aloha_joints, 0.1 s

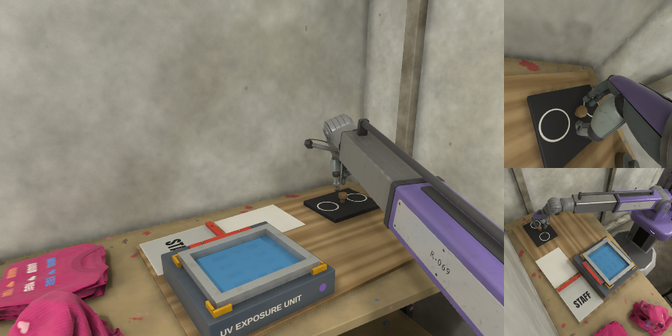R joints 25 100 228 -21 -69 36, 751 -387 97, 0 1 -100, 51 -86 0, 40, tips 15 20 122, 24 75 123, 7 75 123, -8 31 78, -18 32 70. Torso joints 498. Base. Camera 24 438 531, 78 -54 -33, -58 -81 -4
[0.444, 1.741, 0.228, -0.362, -1.207, 0.630, 0.43, 0.015, 0.020, 0.122, 0.024, 0.075, 0.123, 0.007, 0.075, 0.123, -0.008, 0.031, 0.078, -0.018, 0.032, 0.070, 0.498, 0.000, 0.000, 0.000]

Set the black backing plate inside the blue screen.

[0.467, 1.723, 0.237, -0.360, -1.178, 0.616, 0.43, 0.015, 0.019, 0.122, 0.024, 0.075, 0.123, 0.007, 0.076, 0.123, -0.008, 0.031, 0.078, -0.017, 0.033, 0.071, 0.498, 0.000, 0.000, 0.000]
